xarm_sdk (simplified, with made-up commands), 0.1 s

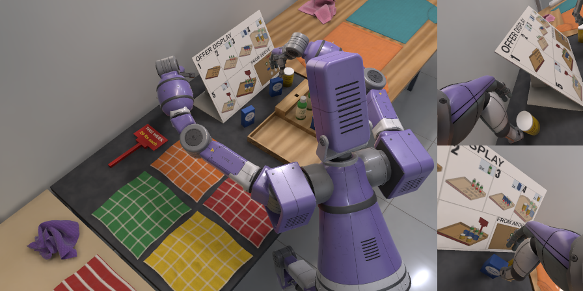R 705 -60 134, 0 0 -100, 100 2 0, 44, tips 15 17 124, 24 76 125, 6 77 125, -10 40 66. L 708 351 154, 0 0 -100, -94 33 0, 70, tips 15 -4 124, 24 -90 125, 6 -89 126, -10 -40 66. Base. Camera -501 544 1256, 62 -17 -77, -31 -95 -3
right.set_servo_cartesian([705.0, -60.3, 133.8, -179.9, 0.2, 91.1])
right.set_gripper_position(392)
right.move_thumb(14.9, 17.3, 124.1)
right.move_index(23.8, 76.4, 125.4)
right.move_middle(5.9, 76.6, 125.1)
right.move_ring(-10.0, 40.1, 66.0)
left.set_servo_cartesian([707.5, 350.5, 154.4, -179.9, -0.1, -109.4])
left.set_gripper_position(618)
left.move_thumb(14.6, -4.4, 124.5)
left.move_index(24.2, -89.5, 125.4)
left.move_middle(6.2, -88.8, 125.8)
left.move_ring(-10.0, -40.4, 65.7)
base.move(0.0, 0.0, 0.0)

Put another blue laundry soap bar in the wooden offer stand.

right.set_servo_cartesian([705.0, -60.3, 134.0, -179.9, 0.1, 91.1])
right.set_gripper_position(391)
right.move_thumb(15.0, 17.0, 124.2)
right.move_index(23.7, 76.5, 125.4)
right.move_middle(5.9, 76.7, 125.1)
right.move_ring(-10.0, 40.3, 66.6)
left.set_servo_cartesian([711.6, 351.1, 149.4, -179.8, 0.0, -109.3])
left.set_gripper_position(621)
left.move_thumb(14.8, -4.7, 124.5)
left.move_index(24.1, -89.7, 125.4)
left.move_middle(6.1, -89.0, 125.8)
left.move_ring(-10.0, -40.7, 65.5)
